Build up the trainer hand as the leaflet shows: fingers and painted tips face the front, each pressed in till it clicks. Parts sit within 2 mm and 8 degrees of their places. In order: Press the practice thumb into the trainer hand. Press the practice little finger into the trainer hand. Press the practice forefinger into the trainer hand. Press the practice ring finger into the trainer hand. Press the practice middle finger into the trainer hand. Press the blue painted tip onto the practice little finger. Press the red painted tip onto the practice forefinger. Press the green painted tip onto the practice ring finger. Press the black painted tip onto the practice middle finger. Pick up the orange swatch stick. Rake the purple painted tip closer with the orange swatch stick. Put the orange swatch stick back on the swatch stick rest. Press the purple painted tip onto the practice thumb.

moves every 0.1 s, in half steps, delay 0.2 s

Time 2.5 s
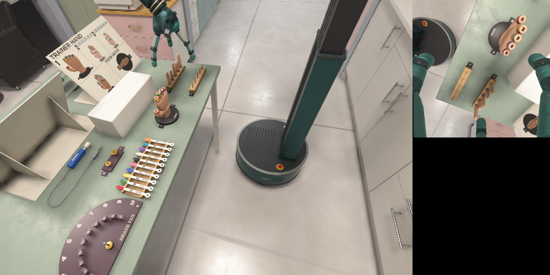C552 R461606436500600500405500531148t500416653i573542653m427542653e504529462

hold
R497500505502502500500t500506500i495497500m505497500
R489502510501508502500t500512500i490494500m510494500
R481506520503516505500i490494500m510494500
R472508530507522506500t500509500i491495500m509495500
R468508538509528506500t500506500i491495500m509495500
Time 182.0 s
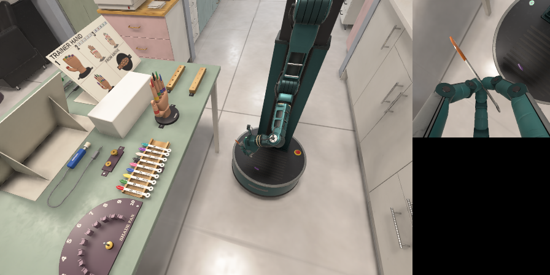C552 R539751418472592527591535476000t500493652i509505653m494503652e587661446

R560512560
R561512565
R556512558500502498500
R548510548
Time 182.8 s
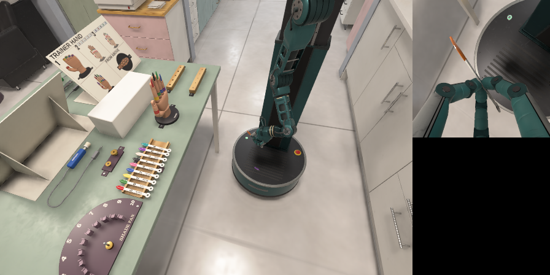C552 R560755438470591528590537475000t500493652i509505653m494503652e580660459

hold
R502500500
hold
hold
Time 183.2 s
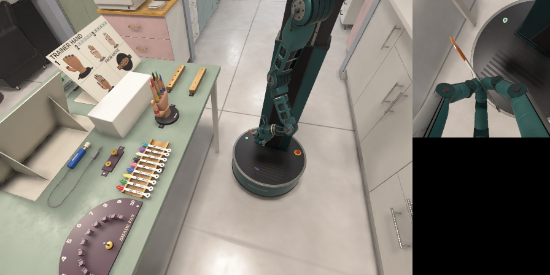C552 R562756441471591528590536475000t500493652i509505653m494503652e578659460

hold
R500502500
R500510500e500512500
R500522498e498522500
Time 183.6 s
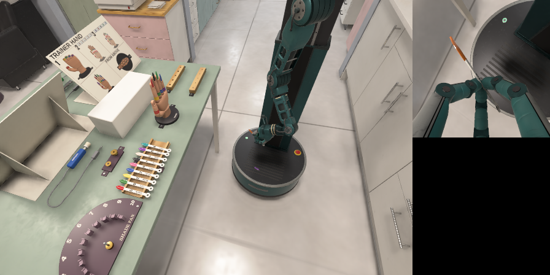C552 R562756441471592528590536475000t500493652i509505653m494503652e578659460

R500530498e498532500
R500538500e500538498
R500546500e500542494
R500550500e502544490
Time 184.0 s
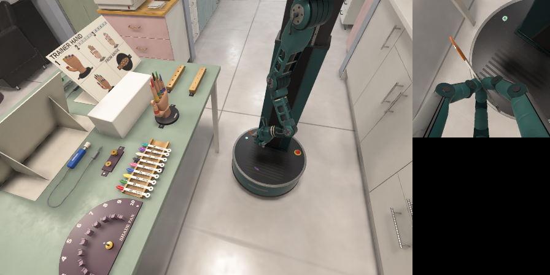C552 R562760441471592528590536475000t500493652i509505653m494503652e578664460

R500546500e500542496
R500544500e500542498
R500542502e500540500
R500538500e498540502
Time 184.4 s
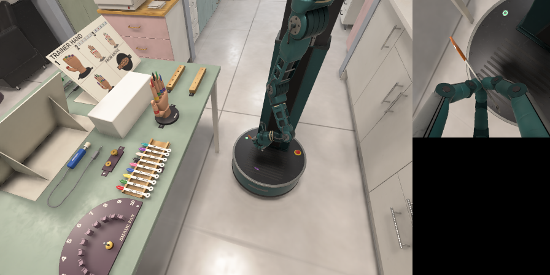C552 R562771440471592528590536475000t500493652i509505653m494503652e579673458

R500538500e498540502
R500540500e500540500
R500540500e500540500
R500538500e498540502
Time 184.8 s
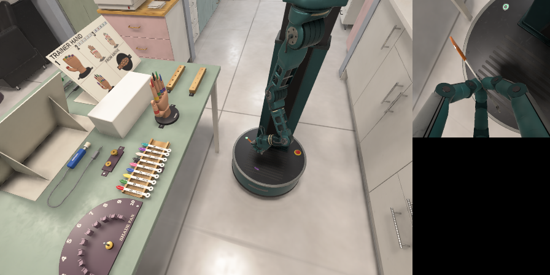C552 R562780441471592528590536475000t500493652i509505653m494503652e579682458

R500540500e498540502
R500542500e500542500
R500542500e500542498
R500538500e498540502
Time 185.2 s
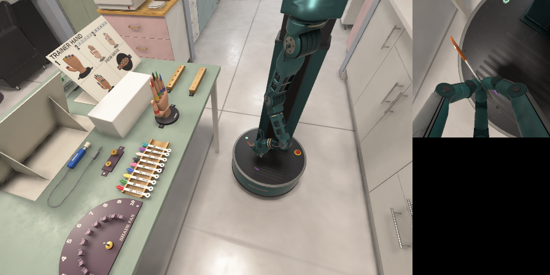C552 R562789441471592528590536475000t500493652i509505653m494503652e579691458

R500540500e500540500
R500540500e500540498
R500538500e500540500
R500538500e498540502
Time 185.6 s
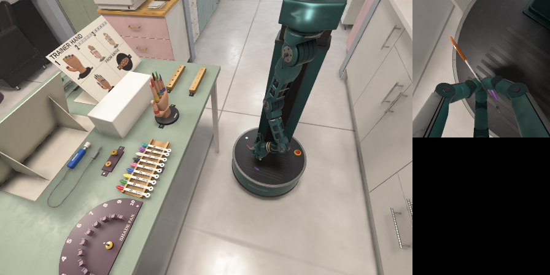C552 R562798441471592528590536475000t500493652i509505653m494503652e579700458

R500540500e498540502
R500540500e500542500
R500538500e498540502
R500532500e496538508
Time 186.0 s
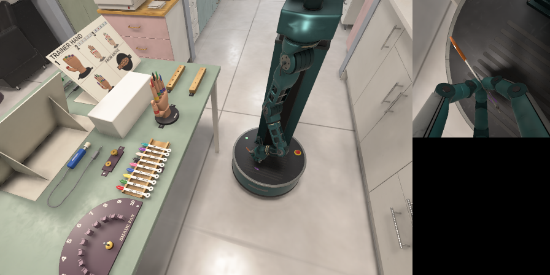C552 R562807441471592528590536475000t500493652i509505653m494503652e579709458

R500524500e496532510
R500514500e498518506
hold
hold
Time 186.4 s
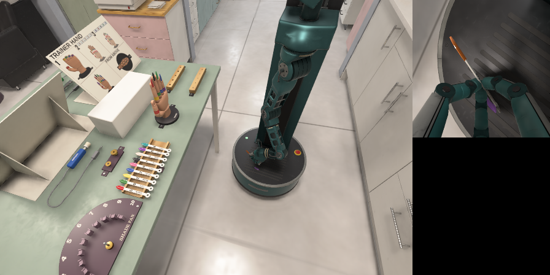C552 R562814441471592528590536475000t500493652i509505653m494503652e578718460

hold
R500508498
R498514498
R498516498
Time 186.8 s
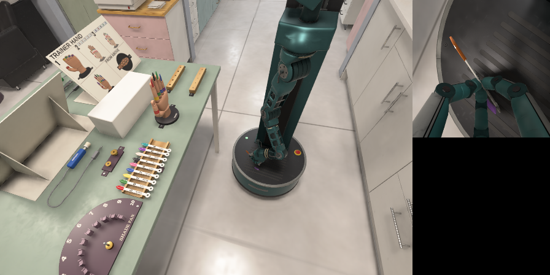C552 R562815441471592528590536475000t500493652i509505653m494503652e578718459

R500516498500500502500
R500516498
R500514498
R500510500
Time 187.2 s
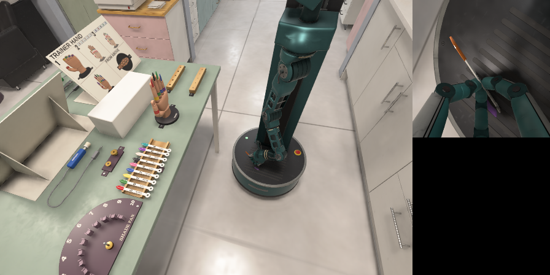C552 R562818440471591528590537475000t500493652i509505653m494503652e580719455

R500508500
hold
R500502500
hold
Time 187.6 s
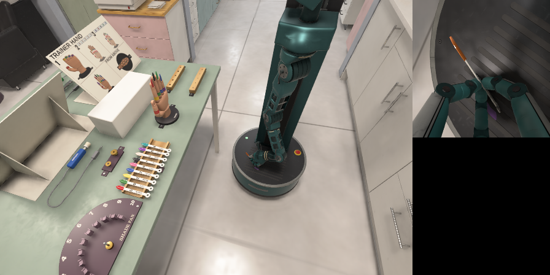C552 R562820440470591528590537475000t500493652i509505653m494503652e581719454

hold
hold
R496500496
R492500492
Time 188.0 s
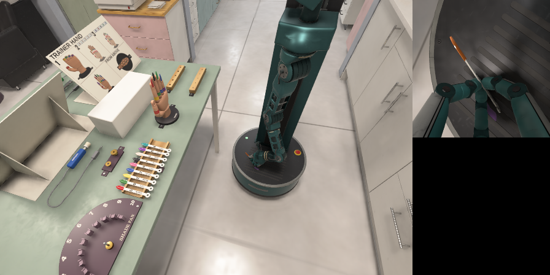C552 R562820440471591528590537475000t500493652i509505653m494503652e581719453

R490500490
R488500488
R488500488
R488502488
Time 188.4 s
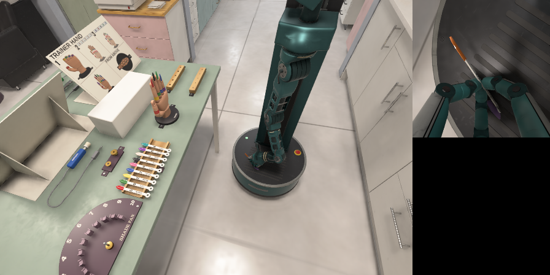C552 R560820438471591528590537475000t500493652i509505653m494503652e582719453

R488500490
R488500490
R488500490
R490500490
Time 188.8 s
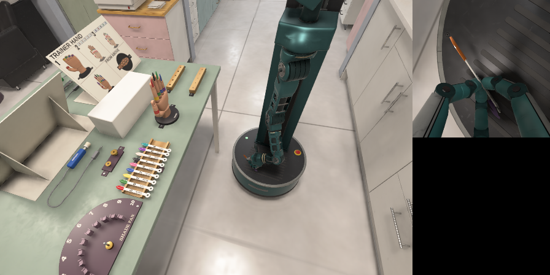C552 R557820436471591528590536475000t500493652i509505653m494503652e583720452

R492500490
R494500494
hold
R500500500
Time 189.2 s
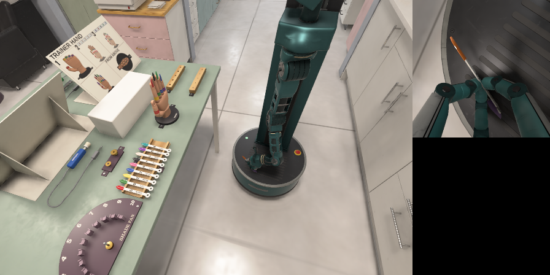C552 R555821434471591528590536475000t500493652i509505653m494503652e584720450

hold
hold
R496500496
R492500492
R490500490
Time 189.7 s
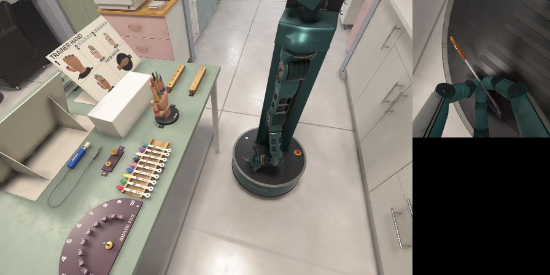C552 R555820433470591528590537475000t500493652i509505653m494503652e585720450

R488500488
R487500485
R485500483
R485500483
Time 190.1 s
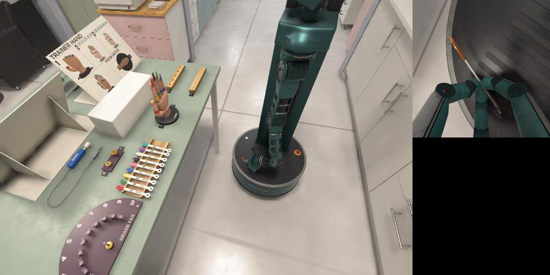C552 R552821431471591528590537475000t500493652i509505653m494503652e585720447

R485500485
R485500483
R485500483
R487500485
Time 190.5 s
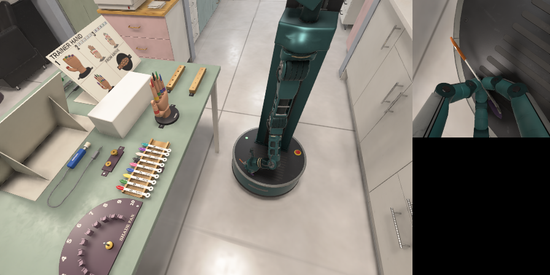C552 R549821427471591528590536475000t500493652i509505653m494503652e586720445

R487500485
R488500488
R490500492
R492500492
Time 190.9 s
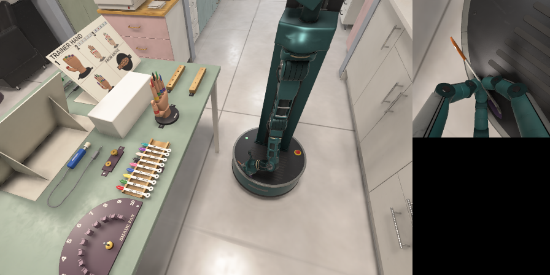C552 R546821424471591528590536475000t500493652i509505653m494503652e585720441

R494500494
R498500496
hold
hold
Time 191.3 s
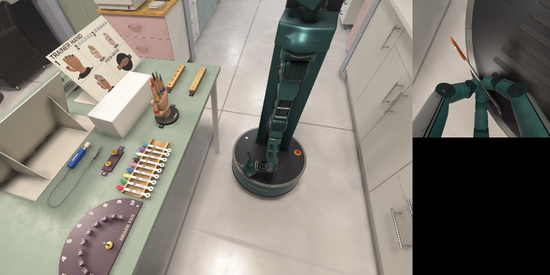C552 R545821423471591528590537475000t500493652i509505653m494503652e585720439

hold
R496500498
R490500492
R488500488
R487500485
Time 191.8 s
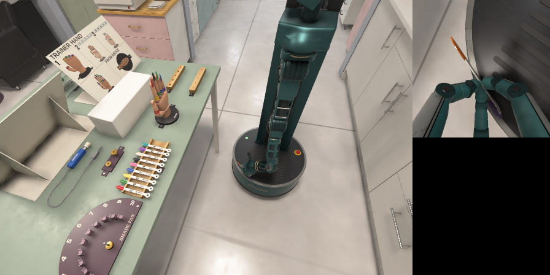C552 R544821422471591528590537475000t500493652i509505653m494503652e584720438

R487500485
R487500485
R487500485
R487500485
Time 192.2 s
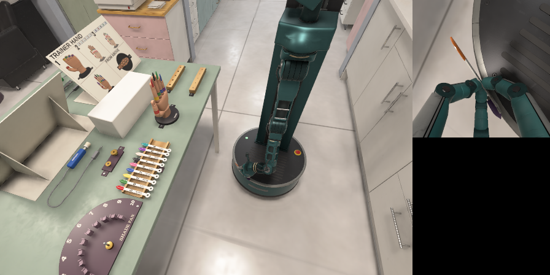C552 R542821420471591528590537475000t500493652i509505653m494503652e584720435

R488500488
R490500490
hold
hold
